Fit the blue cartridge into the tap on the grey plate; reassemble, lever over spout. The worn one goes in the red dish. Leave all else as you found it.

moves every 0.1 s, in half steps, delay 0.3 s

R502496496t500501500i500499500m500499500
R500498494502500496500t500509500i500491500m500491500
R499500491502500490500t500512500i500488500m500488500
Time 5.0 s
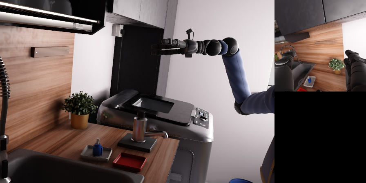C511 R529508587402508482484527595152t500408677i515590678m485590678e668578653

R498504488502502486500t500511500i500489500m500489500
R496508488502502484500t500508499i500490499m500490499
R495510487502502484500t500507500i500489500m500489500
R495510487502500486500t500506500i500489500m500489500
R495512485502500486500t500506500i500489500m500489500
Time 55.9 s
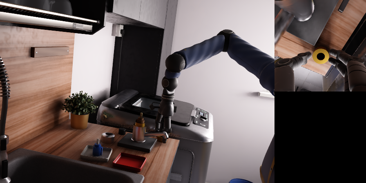C511 R546613585500600501485499599055t500461676i515538678m485538678e624491647

R483400484502510505500t500510497i500492498m500492498e512456486
R474402478504512506500t500503500i500497500m500497500e502458484
R466412473503516508500t500508499i500493499m500493499e492456477
R452424465504520510500t500496502i500503501m500502501
R444434457505522513500
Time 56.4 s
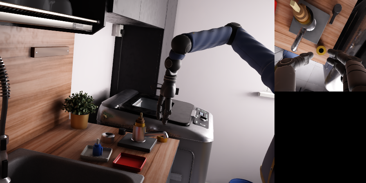C511 R543589583496600502491498600038t500470675i515530677m485531677e630481645

R436454452504524517500
R432474450503526519500
R434496451501526518500e445484471
R439510453501526518500m500501500e446490473
R460516466500520515500e463502485
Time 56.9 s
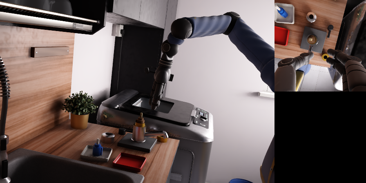C511 R528573573485599508512494599041t500467677i515532678m485531678e622469637

R481516479499514513500
R495508491
hold
hold
R501506498499500497500
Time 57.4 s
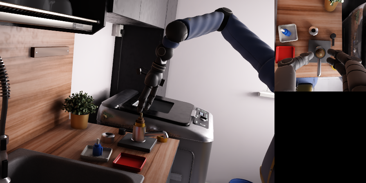C511 R516576565475596512531496595042t500467677i515532678m485532678e609466630

R501516498498500490500
R498520499495498481500
R498520499491496475500
R498520499492496473500
R500524500494496474500
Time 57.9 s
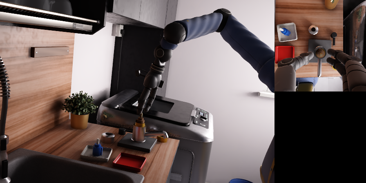C511 R516578565479597511530496595042t500467677i515532678m485532678e607467630

R499528497494498482500
R502534496498500490500t500502500i500497500m500497500e478518500
R503534499t500505498i500497499m500497499e486516503
R503526497t500502500i500497500m500497500e490516504
R502514496t500506498i500496499m500496499e496512505
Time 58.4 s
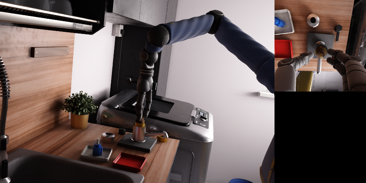C511 R516586565500600503527497596042t500467677i515532678m485532678e599470627

Rt500499501i500500501m500499501
hold
Rm500497501
Rm500488500
Rt500505499i500496499m500496499
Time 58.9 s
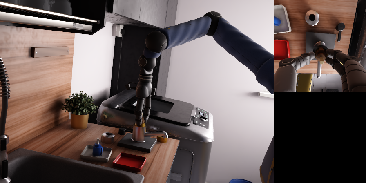C511 R516591565501600504527496596035t500471676i515529678m485528678e596472627

Ri500495498
Rt500507499i500494499m500497498
hold
Rt500504499m500496499
Rm500495499
